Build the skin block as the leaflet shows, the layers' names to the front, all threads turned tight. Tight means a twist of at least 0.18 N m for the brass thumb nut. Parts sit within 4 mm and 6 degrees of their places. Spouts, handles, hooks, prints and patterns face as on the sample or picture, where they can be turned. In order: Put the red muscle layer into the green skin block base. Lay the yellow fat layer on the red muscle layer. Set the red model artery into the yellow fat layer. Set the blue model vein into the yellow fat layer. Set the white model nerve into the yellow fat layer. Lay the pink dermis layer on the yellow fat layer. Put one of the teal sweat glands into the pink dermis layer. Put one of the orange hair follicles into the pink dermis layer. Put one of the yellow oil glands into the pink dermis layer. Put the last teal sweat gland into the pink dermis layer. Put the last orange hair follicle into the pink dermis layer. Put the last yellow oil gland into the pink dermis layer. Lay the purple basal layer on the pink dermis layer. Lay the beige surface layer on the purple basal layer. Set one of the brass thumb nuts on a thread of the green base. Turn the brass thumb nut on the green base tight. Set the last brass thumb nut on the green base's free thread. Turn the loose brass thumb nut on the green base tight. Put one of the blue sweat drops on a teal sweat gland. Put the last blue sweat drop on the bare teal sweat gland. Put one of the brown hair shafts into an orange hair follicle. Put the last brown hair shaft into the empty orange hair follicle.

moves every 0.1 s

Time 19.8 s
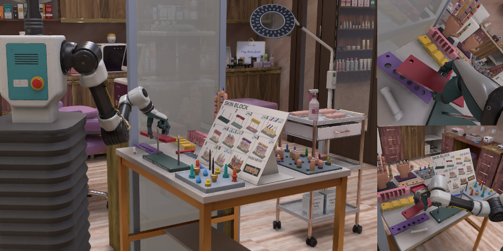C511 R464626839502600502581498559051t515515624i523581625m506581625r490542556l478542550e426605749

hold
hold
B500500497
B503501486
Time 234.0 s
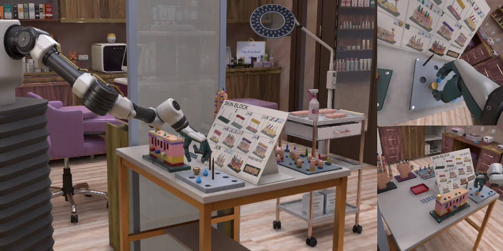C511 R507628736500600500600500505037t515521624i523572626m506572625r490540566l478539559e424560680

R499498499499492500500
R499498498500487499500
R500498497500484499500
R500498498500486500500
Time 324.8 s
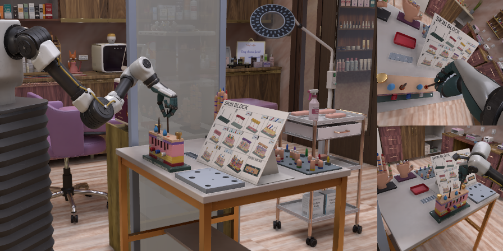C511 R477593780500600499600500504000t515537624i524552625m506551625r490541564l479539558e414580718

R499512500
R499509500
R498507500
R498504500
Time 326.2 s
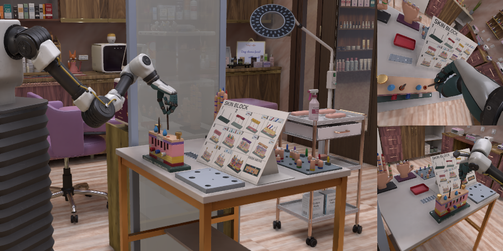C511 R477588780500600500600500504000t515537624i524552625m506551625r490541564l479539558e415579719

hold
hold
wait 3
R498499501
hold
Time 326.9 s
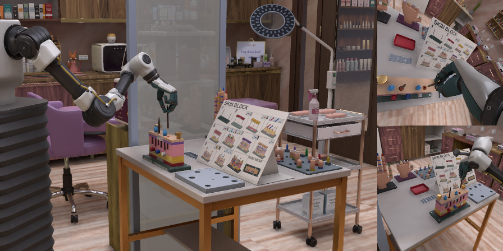C511 R477587780500600499600500504000t515537624i524552625m506551625r490541564l479539558e416578720

hold
hold
R500505499
R500512499
R500517498
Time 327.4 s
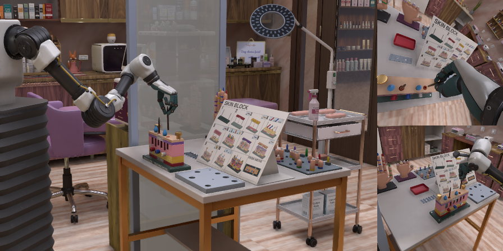C511 R478590780500600499600500504000t515537624i524552625m506551625r490541564l479539558e415579719

R500517498
R500514498
R499511499
R499509500
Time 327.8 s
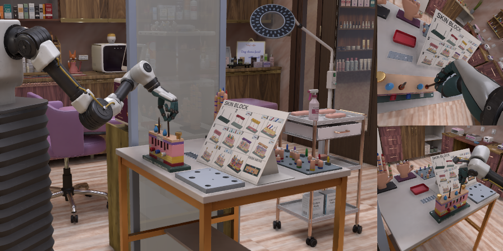C511 R478596780500600499600500504000t515537624i523552625m506551625r490541564l479539558e413581717

R499507501
R499505500
hold
hold
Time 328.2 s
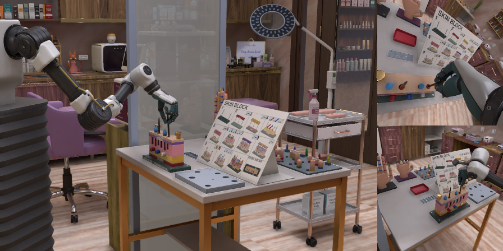C511 R478599780500600499600500504000t515537624i523552625m506551625r490541564l479539558e412581716

hold
R498489500
R498479500
R499472501
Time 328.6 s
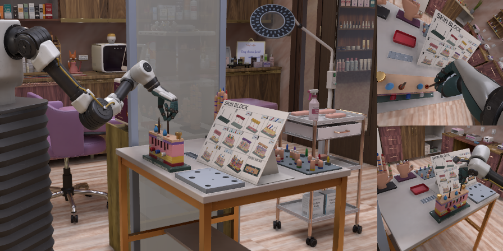C511 R478594780500600499600500504000t515537624i524552625m506551625r490541564l479539558e413580717

R499474501
R499483500
R499492500
hold
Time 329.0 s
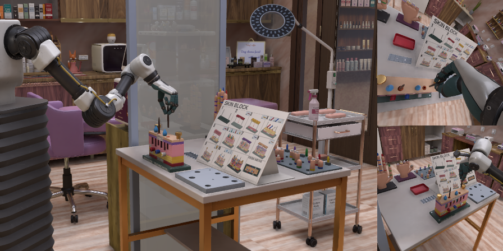C511 R478589780500600500600500504000t515537624i524552625m506551625r490541564l479539558e416578718

hold
hold
R498506501
R499513502
R499518502
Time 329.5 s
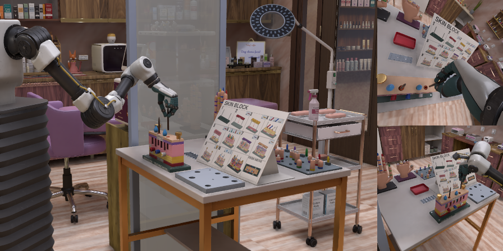C511 R478593780500600499600500504000t515537624i524552625m506551625r490541564l479539558e415579718

R499517502
R499515501
R499512501
R499509500
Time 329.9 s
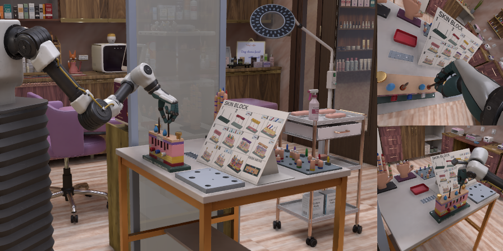C511 R478599781500600499600500504000t515537624i524552625m506551625r490541564l479539558e412581718

R498507500
hold
R499500500
hold
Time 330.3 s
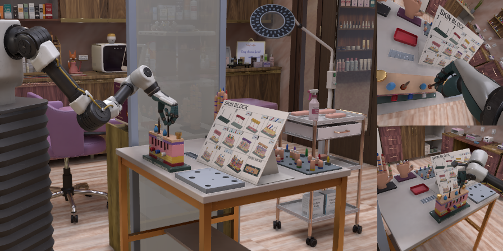C511 R478601781500600499600500504000t515537624i524552625m506551625r490541564l479539558e411582718

hold
R499488500
R499478500
R499472500
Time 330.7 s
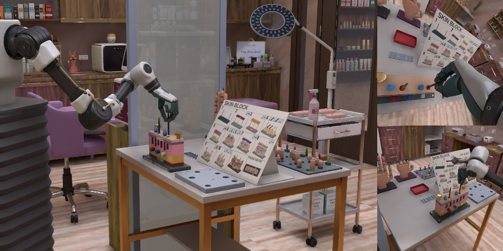C511 R478596781500600500600500503000t515537624i524552625m506551625r490541564l479539558e412581718

R498475500
R498484500
R499492500
R499498500
hold
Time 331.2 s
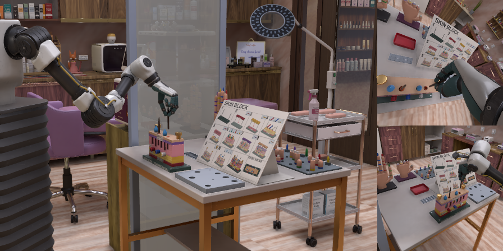C511 R478591781500600499600500504000t515537624i524552625m506551625r490541564l479539558e415579719

hold
R498505500499499499500
R497512499499499497500
R496518499498500496500
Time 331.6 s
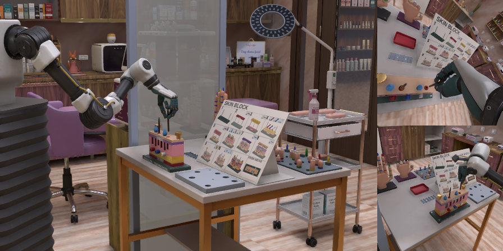C511 R478594780503600498600498504000t515537624i524552625m506551625r490541564l479539558e413580719

R496518499498501496500
R497515500
R498511500
R499508500500500499500
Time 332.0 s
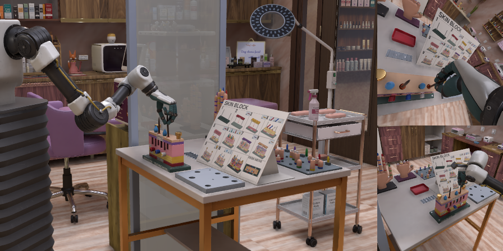C511 R477600780505600497600495504000t515537624i524552625m506551625r490541564l479539558e409584719

R499508499
hold
R498501500
hold
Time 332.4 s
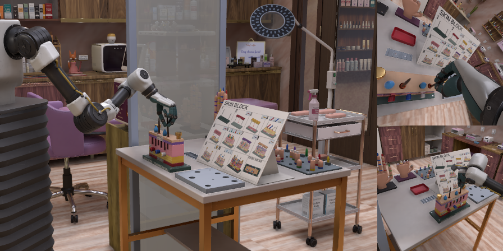C511 R477602780506600497600494504000t515537624i524552625m506551625r490541564l479539558e408584718

hold
hold
R500496500501500501500
R500494500502499501500
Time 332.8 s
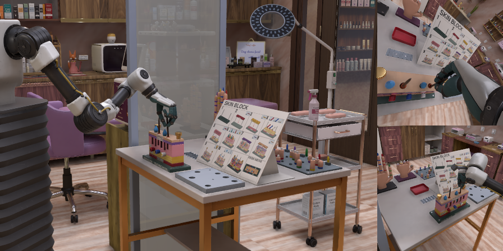C511 R477602780505600497600495504000t515537624i524552625m506551625r490541564l479539558e408584718

R500494499504499502500
R500496499504500502500
R500497498504501502500
R500498499504500503500
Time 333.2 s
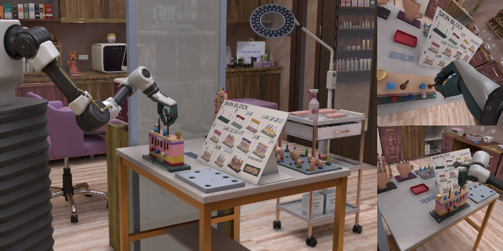C511 R478601780502600503600498504000t515537624i524552625m506551625r490541564l479539558e411583715

R500498499504500503500
R500497499504500502500
R499498499503500501500
hold
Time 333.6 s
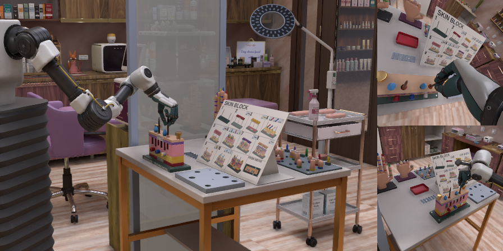C511 R478601780499600507600501504000t515537624i524552625m506551625r490541564l479539558e413581711

hold
hold
R499498501498500499500
R499499502497500499500
R499501502497500499500
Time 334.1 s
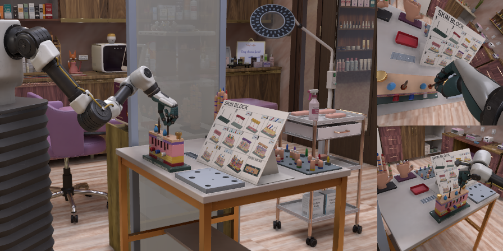C511 R478601780500600505600500504000t515537624i524552625m506551625r490541564l479539558e413581712

R499503501497499499500
R499506501
R499508500
hold
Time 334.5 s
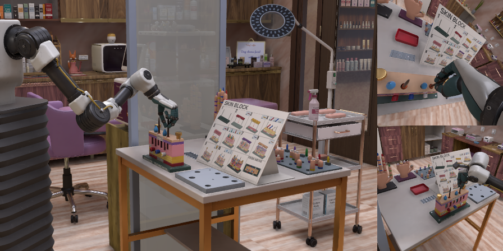C511 R478604780501600503600499505000t515537624i524552625m506551625r490541564l479539558e411582714

hold
hold
R498504500
R498509500
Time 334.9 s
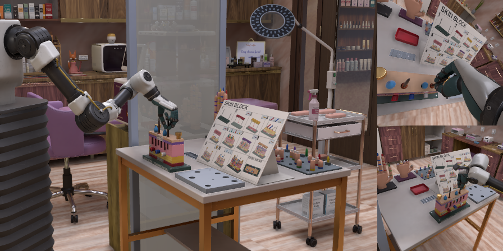C511 R478605780501600503600499505000t515537624i524552625m506551625r490541564l479539558e410583713

R499512500
R499509500i500499500
R499506500t500501500
R499502500t500499500i500501500m500501500
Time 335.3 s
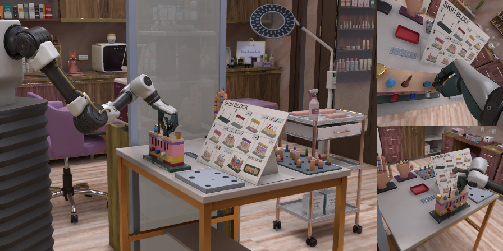C511 R478609780501600503600499505000t515537624i524552625m506551625r490541564l479539558e409584713

R499500500t500497500i500504500m500504500
Rt500494500i500506500m500506500
Ri500510500m500511500r500500501l500500501
Rt500497500i500507500m500508500
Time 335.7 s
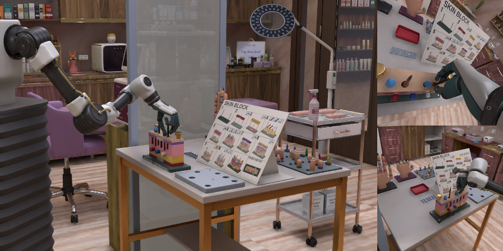C511 R478610780501600503600499505013t514532624i524560625m506560625r490541565l478539559e409584713

Ri500504500r500500502
Rm500501501
hold
hold
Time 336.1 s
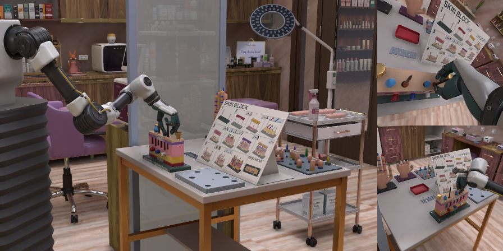C511 R478610780501600503600499505016t515531624i524562625m506563625r490541566l478539559e409584713

R499489500
R499480500
R499471501
R499470500
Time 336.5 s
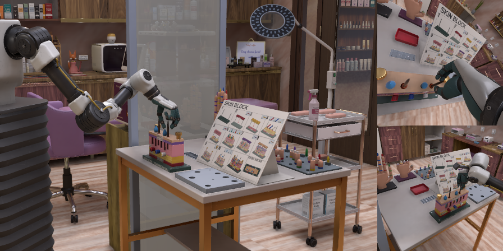C511 R478602780501600503600499505016t515531624i524562625m506562626r490541566l478539559e411583714

R499468500
R498469500t500494500i500506500m500506500
R493472500t500482500i500518500m500518500
R485476500t500474500i500526500m500525500
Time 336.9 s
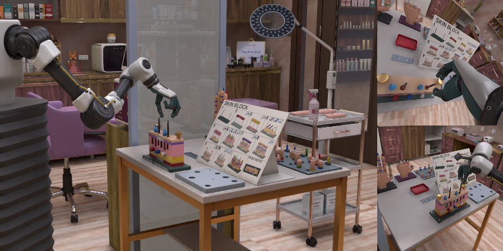C511 R477591780501600503600499505039t515520624i524574626m507574626r490541566l478539559e415579715

R475481499m500520500
R467484499
R467488498
R475491499
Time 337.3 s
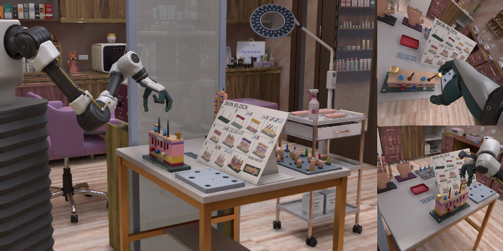C511 R465586780501600503600499505070t514504624i524589625m507589626r490541566l478539559e411582717

R486495499
hold
hold
hold
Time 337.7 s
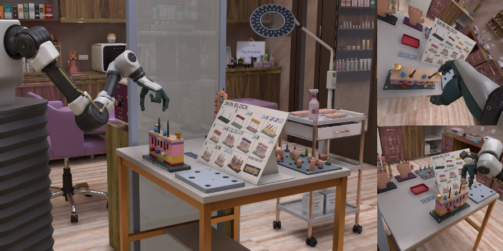C511 R463585779501600503600499505070t514504624i524589625m507589626r490541566l478539559e410583717

hold
R498498501
hold
hold
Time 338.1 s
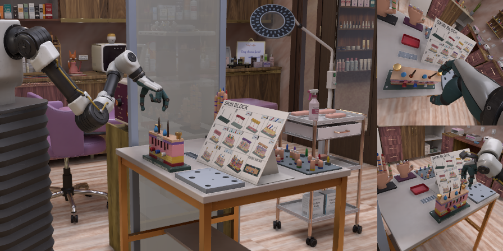C511 R463585779501600503600499505070t514504624i524589625m507589626r490541566l478539559e409583718

hold
hold
hold
hold
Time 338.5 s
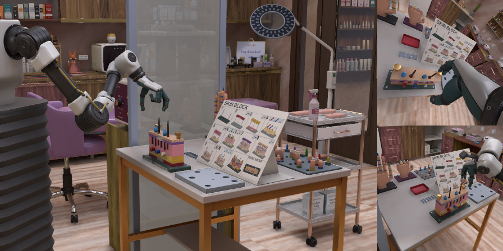C511 R463585779501600503600499505070t514504624i524589625m507589626r490541566l478539559e409583718

hold
hold
hold
hold
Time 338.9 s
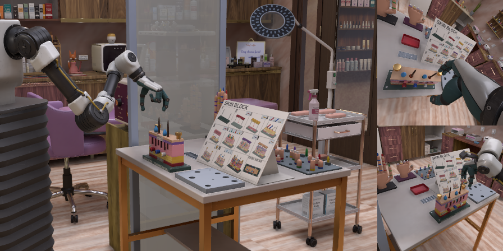C511 R463585779501600503600499505070t514504624i524589625m507589626r490541566l478539559e409583718

done
